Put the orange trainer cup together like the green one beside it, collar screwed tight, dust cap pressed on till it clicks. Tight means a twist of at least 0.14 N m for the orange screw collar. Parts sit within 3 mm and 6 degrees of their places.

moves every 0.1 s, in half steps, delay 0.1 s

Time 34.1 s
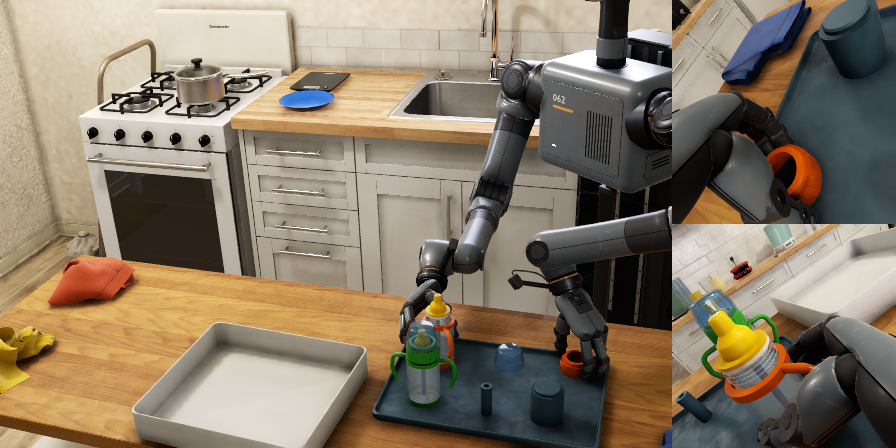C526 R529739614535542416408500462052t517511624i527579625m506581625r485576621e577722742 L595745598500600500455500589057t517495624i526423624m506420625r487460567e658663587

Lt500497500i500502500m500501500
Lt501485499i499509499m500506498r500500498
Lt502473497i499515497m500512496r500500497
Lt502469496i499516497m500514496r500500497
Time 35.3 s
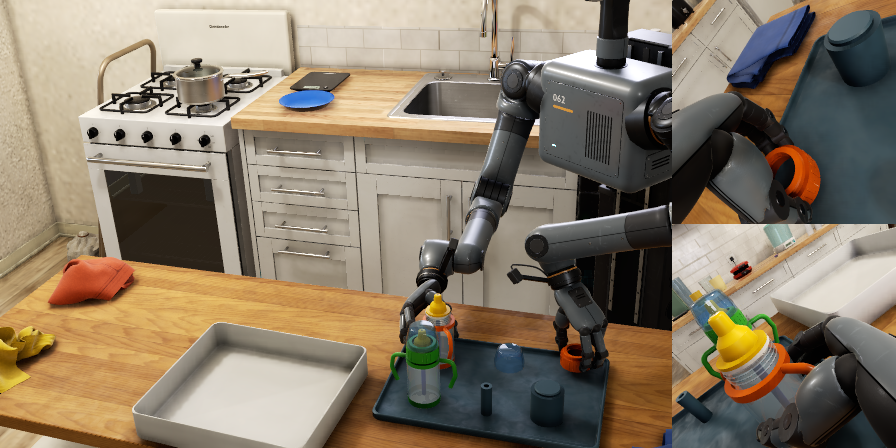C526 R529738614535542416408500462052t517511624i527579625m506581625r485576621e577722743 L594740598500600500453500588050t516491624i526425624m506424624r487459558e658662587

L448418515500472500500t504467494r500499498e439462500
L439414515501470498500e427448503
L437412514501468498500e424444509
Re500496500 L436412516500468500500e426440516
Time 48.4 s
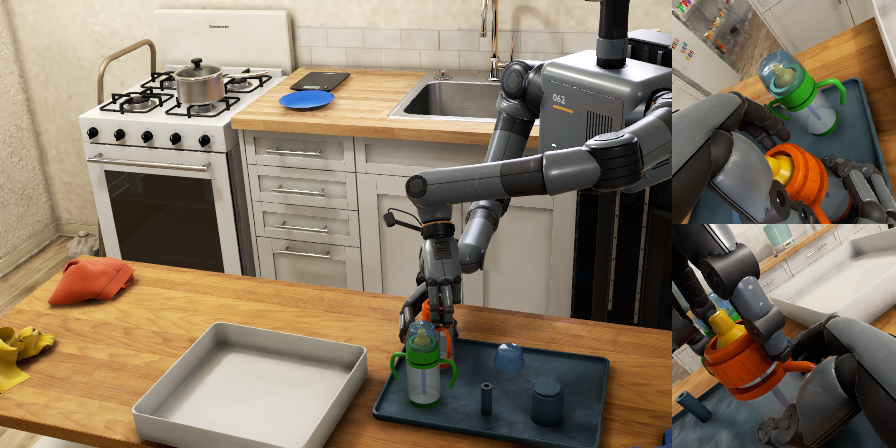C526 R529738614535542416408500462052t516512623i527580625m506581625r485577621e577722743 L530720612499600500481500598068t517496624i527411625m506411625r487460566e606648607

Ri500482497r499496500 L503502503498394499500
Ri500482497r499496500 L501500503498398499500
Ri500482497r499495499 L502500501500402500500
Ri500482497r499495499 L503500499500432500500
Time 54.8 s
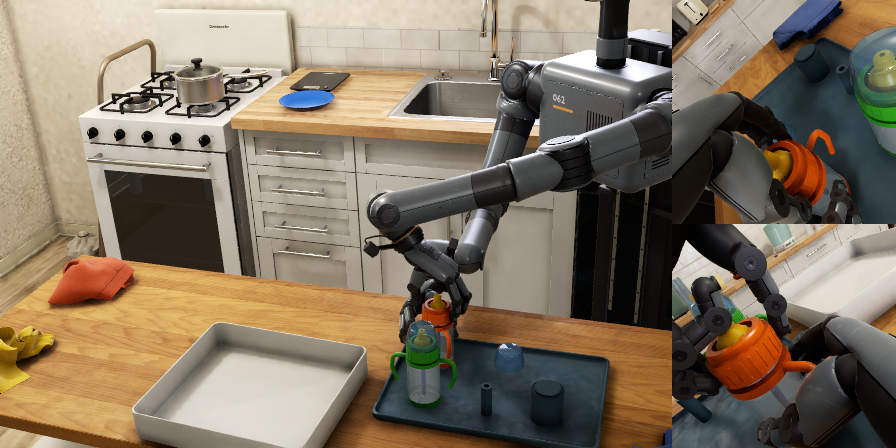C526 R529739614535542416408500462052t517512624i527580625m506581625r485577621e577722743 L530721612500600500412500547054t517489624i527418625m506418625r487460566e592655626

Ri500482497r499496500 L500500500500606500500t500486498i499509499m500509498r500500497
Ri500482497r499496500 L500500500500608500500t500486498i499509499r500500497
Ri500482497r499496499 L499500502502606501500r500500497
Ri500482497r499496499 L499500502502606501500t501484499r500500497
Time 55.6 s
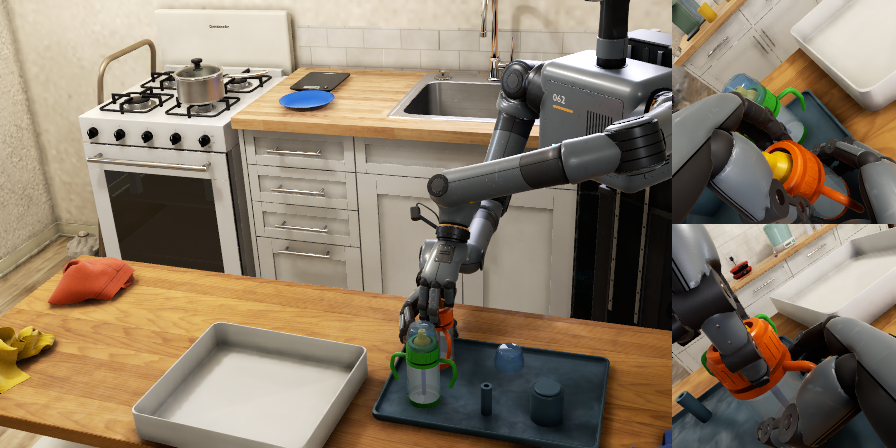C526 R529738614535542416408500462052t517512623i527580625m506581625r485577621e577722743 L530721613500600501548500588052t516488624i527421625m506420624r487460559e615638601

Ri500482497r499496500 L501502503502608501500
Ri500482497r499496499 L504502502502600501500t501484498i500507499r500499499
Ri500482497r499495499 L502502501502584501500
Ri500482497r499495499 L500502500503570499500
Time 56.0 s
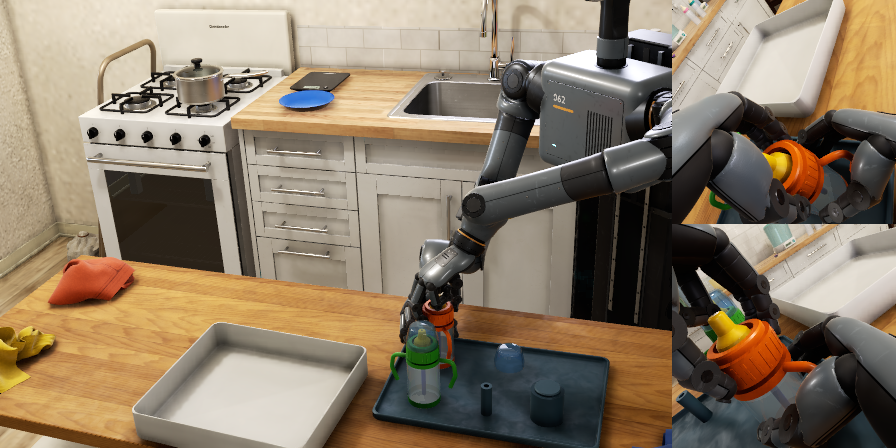C526 R529738614535542416408500462052t516512623i527580625m506581625r485577621e577722743 L531721613501600500595499530052t516488624i527420625m506419625r487458557e630638593

Ri500482497r499496500 L498502499502558501500
Ri500482497r499496500 L498500499502532501500
Ri500482497r499496500 L498500499502510501500
Ri500482497r499496499
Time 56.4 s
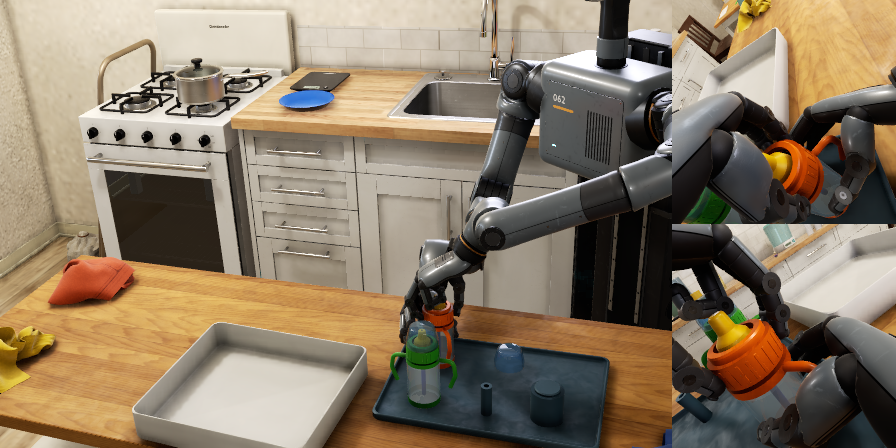C526 R529738614535542416408500462052t517512623i527580625m506581625r485577621e577722743 L531721613500600500600500497052t516488624i527420624m506419625r487458557e635644590

Ri500482497r499495499
Ri500482497r499496499 L500500500502498501500t501490499i500505500m500505499r500499500
Ri500482497r499496500 L499500502502490501500t500498500i500501500m500501500r500499500e494484504
Ri500482497r499496500 L499498502500486500500t500501500i500499500m500499500r500501500
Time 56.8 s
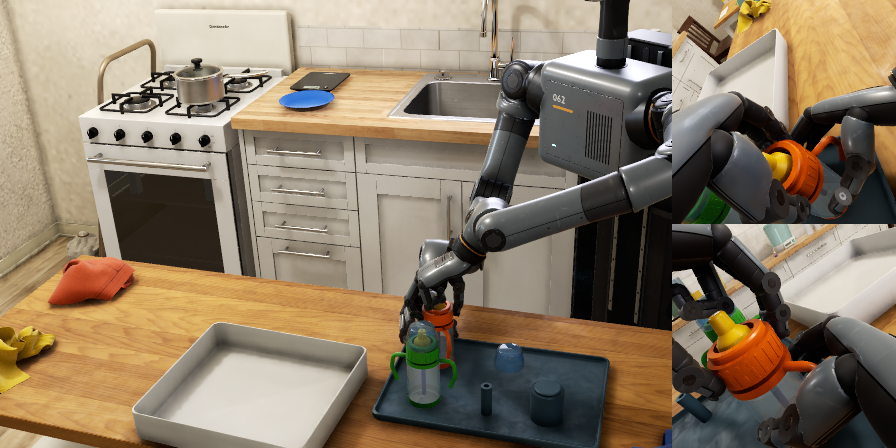C526 R529738614535542416408500462052t516512623i527580625m506581625r485577621e577722742 L531721613500600501600500498052t516488623i527420625m506419625r486458557e635644590

Ri500482497r499496500 L498496504500488500500t500501500i500498500m500498500r500501500
Ri500482497r499496499 L498496504500482500500t500501500i500498500m500498500
Ri500482497r499495499 L501498503500460500500t500502500i500497500m500497500e486482507
Ri500482497r499496499 L499500502498440499500t501506500i501493500m500494500r500500502
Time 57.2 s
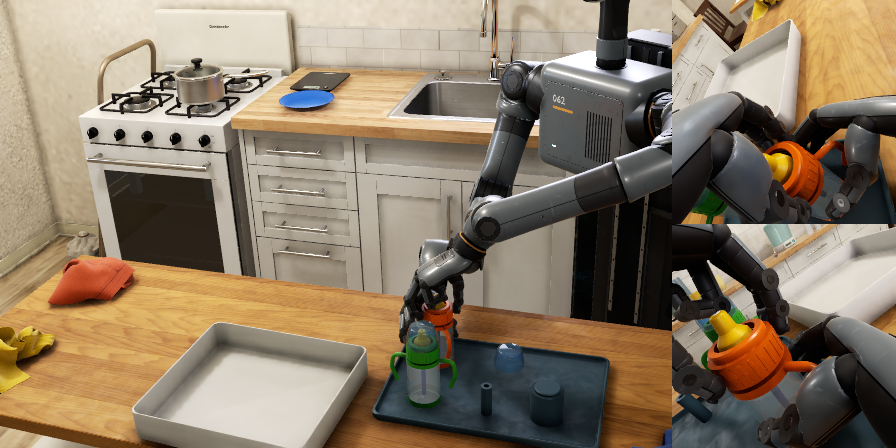C526 R529738614535542416408500462052t516512623i527580625m506581625r485577621e577723743 L530720614500600501599500512057t516491624i527418625m506417625r487458557e634640591

Ri500482497r499496500 L497498501498426499500t501505500r500501505
Ri500482497r499496500 L496498498498410499500m500496500r500501505
Ri500482497r499496500 L498500499498398499500r500501506
Ri500482497r499496499 L498498499498392499500r500500505
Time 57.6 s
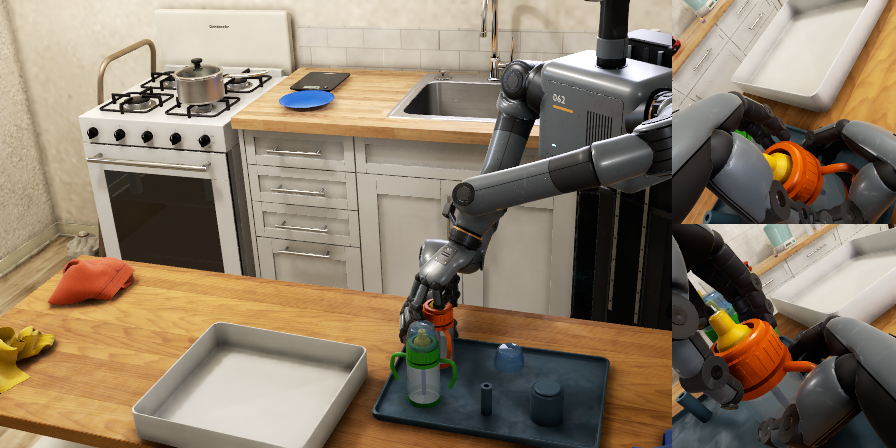C526 R529738614535542416408500462052t516512623i527580625m506581625r485577621e577722743 L530720613500600501575499566068t517496624i527411625m506411625r487460562e626636595

Ri500482497r499496499 L499498497498392499500
Ri500482497r499496500 L498500499498392499500
Ri500482497r499496500 L502500501498390499500r500500501
Ri500482497r499496500 L504500502499392497500
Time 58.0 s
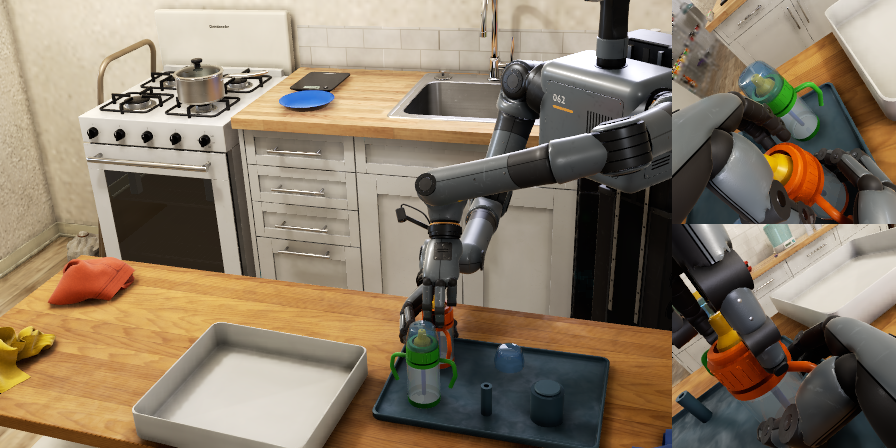C526 R529738614535542416408500462052t516512623i527580625m506581625r485577621e577722743 L530720613499600501505499600069t517496624i527411625m506411625r487459566e611639604

Ri500482497r499496499 L502500501501392498500
Ri500482497r499495499 L503502499500392500500
Rt503533492i500482497r499496499 L503502499498396499500
Ri500482497r499496500 L504502502498398499500
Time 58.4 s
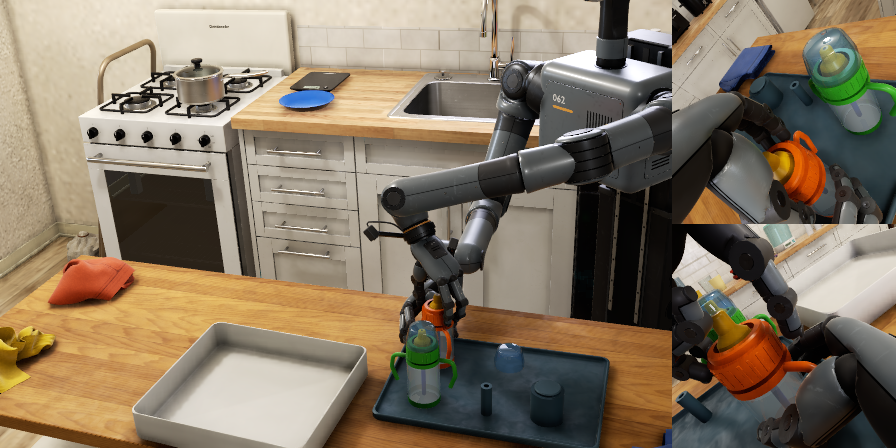C526 R529738614535542416408500462052t516512623i527580625m506581625r485577621e577722743 L530720612499600500431499573069t517496624i527411625m506411625r487460567e598648616

Ri500482497r499496500 L502500501500408500500
Ri500482497r499496500 L503500499500444500500
Ri500482497r499496499 L503500497500480500500
Ri500482497r499496499 L502500496
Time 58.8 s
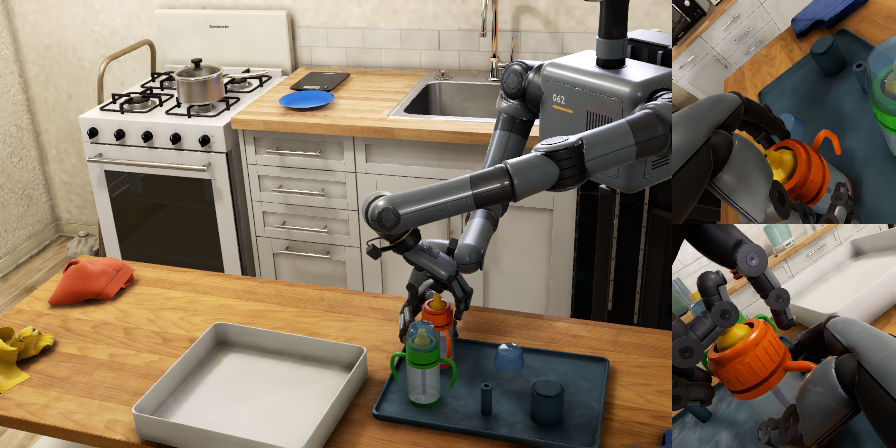C526 R529738614535542416408500462052t517512623i527580625m506581625r485577621e577722743 L531720613500600499404500527069t517496624i527411625m506411625r487460567e591656629

Rt503533493i500482497r499496500
Ri500482497r499496500
Ri500482497r499496500
Ri500482497r499496499 L498498499
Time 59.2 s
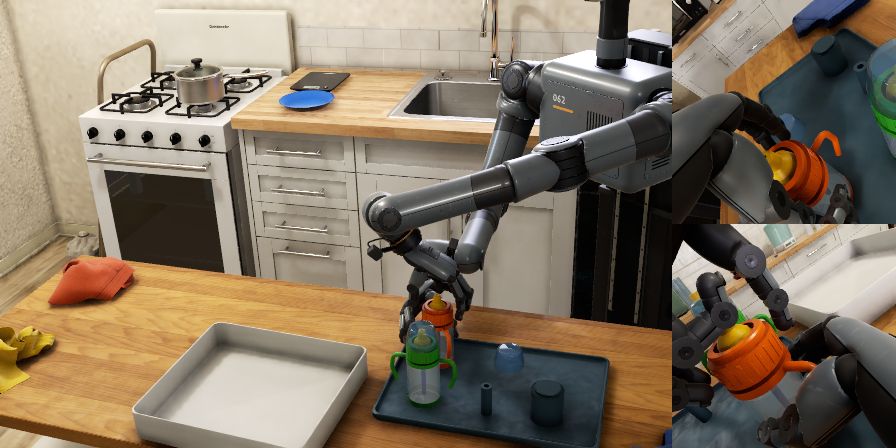C526 R529738614535542416408500462052t517512623i527580625m506581625r485577621e577722743 L531720612500600499404500527069t517496624i527411625m506411625r487460567e591656629

Ri500482497r499496499 Le498488506
Ri500482497r499496500
Ri500482497r499496500
Ri500482497r499496500 Le501488503
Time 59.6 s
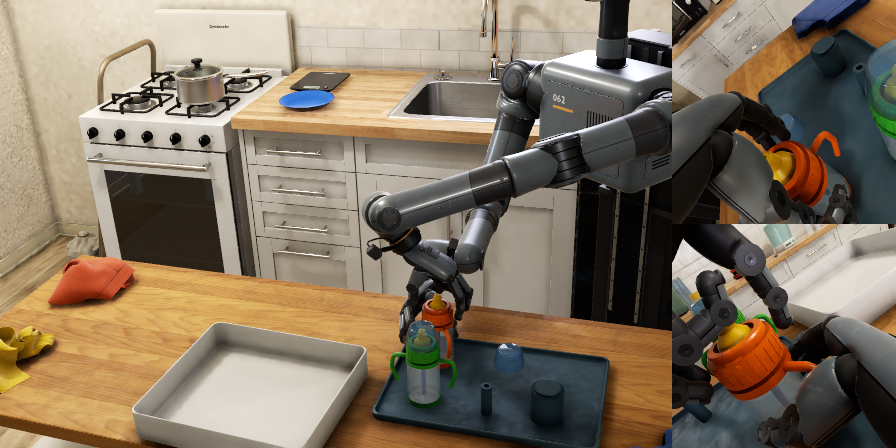C526 R529738614535542416408500462052t517512623i527580625m506581625r485577621e577722743 L531720612500600499404500527069t517496624i527411625m506411625r487460567e590655630

Ri500482497r499496499
Ri500482497r499496499 Le498484506
Ri500482497r499496500 L499500502
Ri500482497r499496500 Le497486507
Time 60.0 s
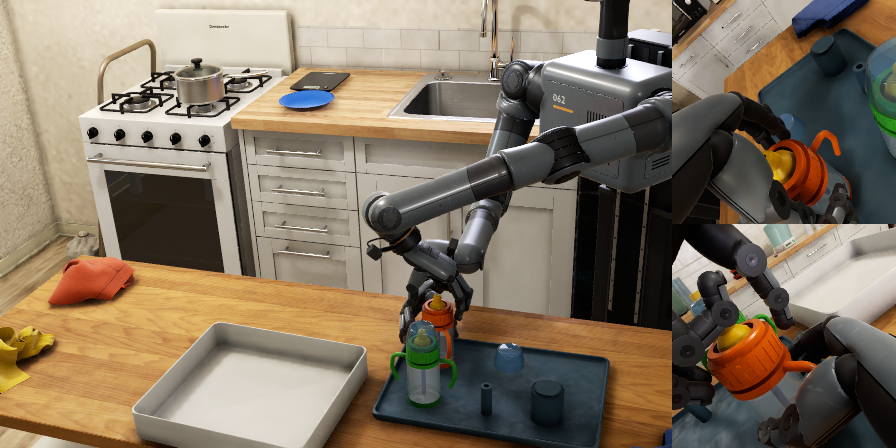C526 R529739614535542416408500462052t517512623i527580625m506581625r485577621e577722743 L531720612500600499404500527069t517496624i527411625m506411625r487460567e590653631

Ri500482497r499496500 L500500500t500496500i500504500m500504500
Ri500482497r499496499 L499498497500504500500t500490500i499510500m500509500
Ri500482497r499496499 L500500500500508500500t500488500i499512500m500512500
Ri500482497r499496499 L500500500500514500500t500498500i500501500m500501500
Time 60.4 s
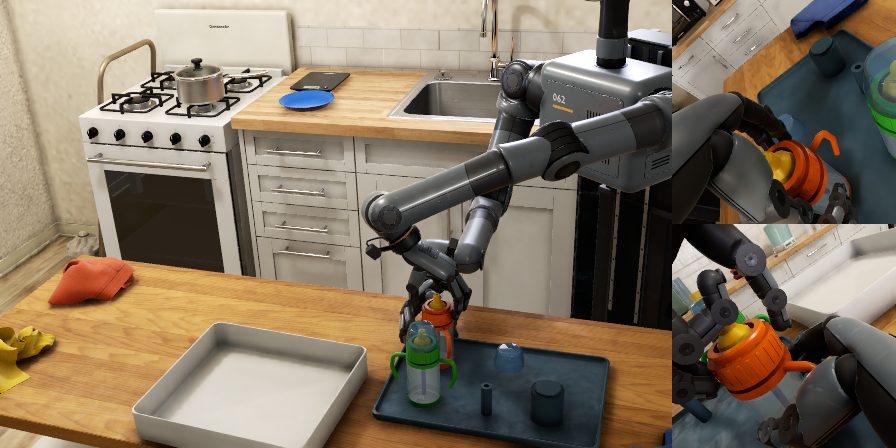C526 R529738614535542416408500462052t517512623i527580625m506581625r485577621e577722743 L530720612500600499404500529056t517490624i527418625m506417625r487460567e589651632

Ri500482497r499496500 L500500500500524500500t500493500i500502500m500501499r500500499
Ri500482497r499496500 L498500499500548500500t501485498i500506499m500505498r500500497
Ri500482497r499496500 L498500499500568500500t501480497i499510499m500509498
Ri500482497r499496500 L500500500500574500500i499510499r500500497
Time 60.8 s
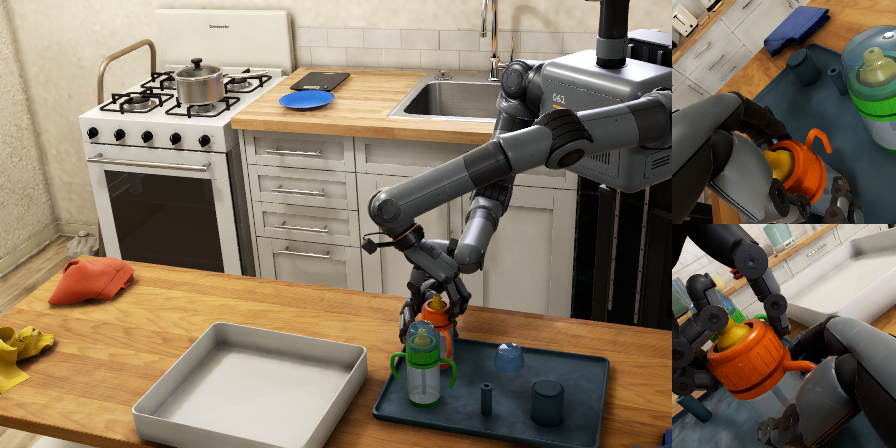C526 R529739614535542416408500462052t517512623i527580625m506581625r485577621e577722743 L530720612500600499416500554052t517487623i527418624m506418624r487459565e590644630

Ri500482497r499496500 L500500500500576500500t501479497i499513499m500512498r500500497e525442474
Ri500482497r499496499 L497498501500576500500r500500497
Ri500482497r499495499 L497498501502572501500t502479497r500500497
Ri500482497r499496499 L499500502502558501500r500500497
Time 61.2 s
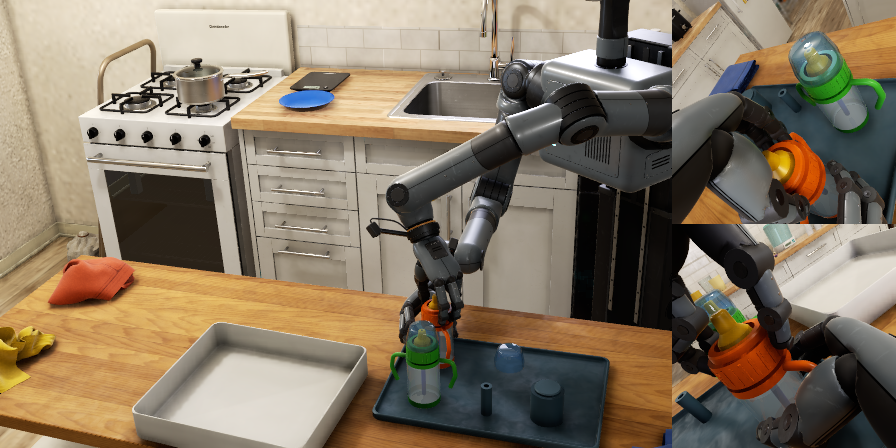C526 R529738614535542416408500462052t517512623i527580625m506581625r485577621e577722743 L530720612500600500458500591051t516487623i527419625m506419624r487459561e595631625

Ri500482497r499496500 L499500502500544500500
Ri500482497r499496500 L497500501500540500500r500499498
Ri500482497r499496500 L497500501500540500500
Ri500481497r499496499 L500500500500540500500
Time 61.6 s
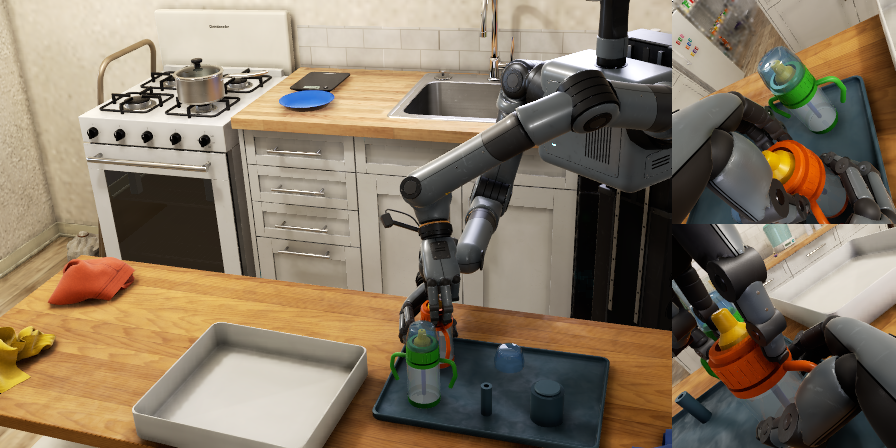C526 R528738614535542416408500462052t518512623i527580625m506581625r485577621e577722743 L530720613500600500492500600051t516487624i527419625m506419624r487459558e600624621

Ri500481497r499496499 L500500500500540500500r500499499
Ri500481497r499496499 L500500500502540501500
Ri500481497r499496500 L499500502502538501500
Ri500481497r499496500 L499500502500528500500
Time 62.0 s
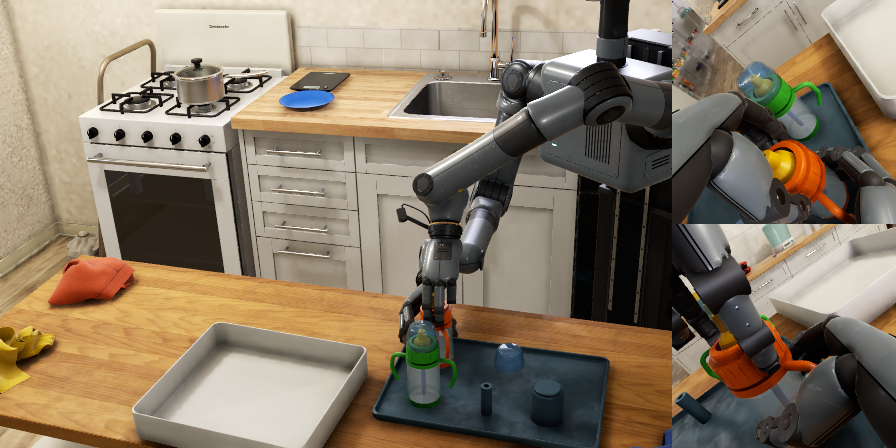C526 R528738614535542416407500462052t518512623i527580625m506581625r485576621e577722743 L530720613500600501521500598051t517487624i527419625m506419624r487458557e604620618

Ri500481497r499496500 L500500500499518502500
Ri500481497r499496499 L500500500500514500500
Rt501533492i500481497r499496499 L500500500500514500500
Ri500481497r499496499 L497502501500514500500
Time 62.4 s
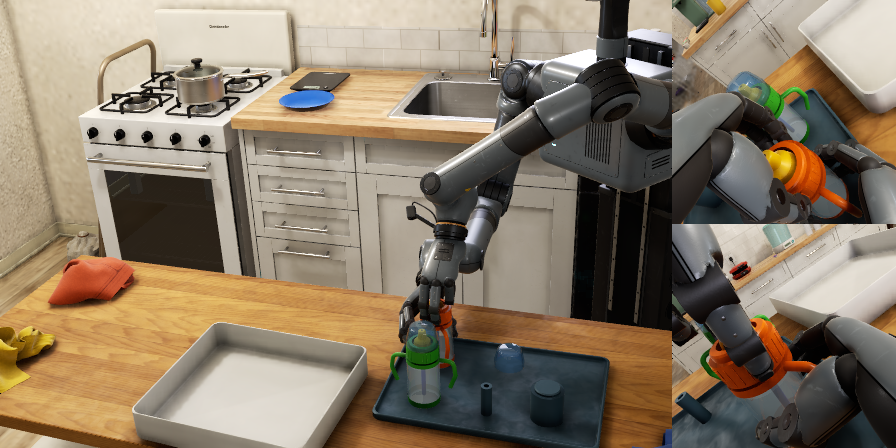C526 R528738614535542416407500462052t518512623i527580625m506581625r485576621e577722743 L530720613500600500535500594051t518487624i527419625m506420624r486458557e607618616

R500500500500500500500i500481497r499496500 L500500500500498500500 B500500500
Ri500481497r499496500
Ri500481497r499496500
Ri500482497r499496499
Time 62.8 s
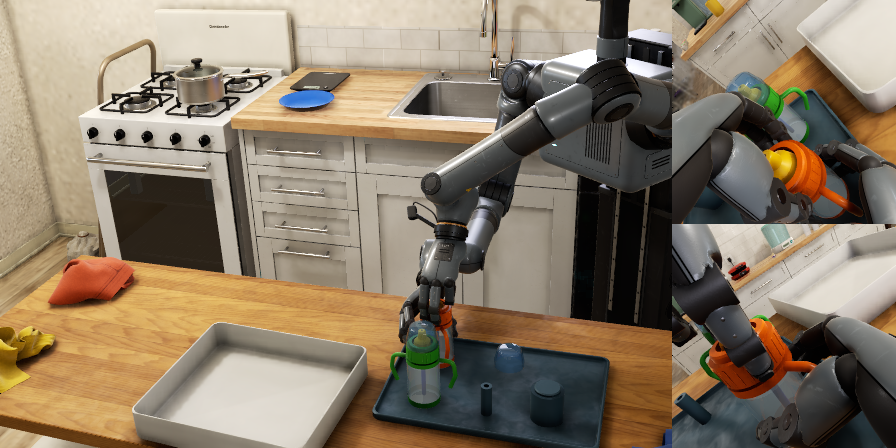C526 R528738614534542416407500463052t518512623i527580625m506581625r485576621e578722742 L530720613500600500535500594051t519487624i527419625m506420624r486458557e607618616

Ri500482497r499496499 Lt498478497m500509499
Rt500533492i500481497r499496499 L500500500500502500500t499475495i499513498m500510498
Ri500482497r499496500 L500500500500506500500t499472495i499515498m500512498
Ri500482497r499496500 L500500500500510500500t500472494
Ri500482497r499496500 L500500500500510500500
